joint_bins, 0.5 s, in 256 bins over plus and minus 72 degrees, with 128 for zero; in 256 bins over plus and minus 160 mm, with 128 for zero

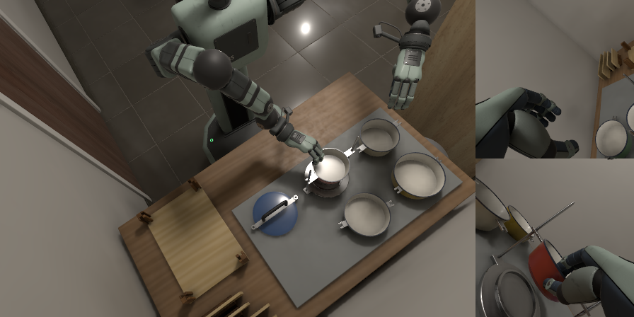R joints 125 -10 33 117 20 58 -5, 510 47 103, 48 18 -86, 76 40 51, 0, tips 14 42 102, 17 51 105, 5 56 103, -10 53 102. L joints 140 59 57 98 31 -24 -75, 561 212 350, 29 -29 -91, -64 65 -41, 40, tips 13 -13 104, 18 -65 105, 3 -66 105, -10 -66 102. Torso joints 661. Base. Camera 802 -250 1031, -41 8 -91, 48 87 -14

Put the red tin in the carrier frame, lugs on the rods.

109 127 119 118 113 137 113 0 128 128 128 128 128 128 128 128 128 128 128 128 128 128 128 128 128 128 128 128 128 128 128 128 128 128 128 128 128 128 128 128 129 128 128 128
